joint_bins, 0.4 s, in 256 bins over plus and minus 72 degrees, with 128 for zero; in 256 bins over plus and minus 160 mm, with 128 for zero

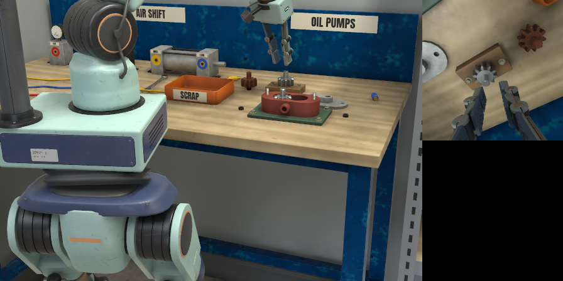R joints 42 37 16 92 -17 32 13, 580 -326 104, 32 -18 -93, 52 85 1, 25. Torso joints 357. Camera -1048 -367 487, 92 14 -36, 14 -99 -2

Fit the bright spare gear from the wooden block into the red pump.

129 129 128 126 129 129 127 46 128
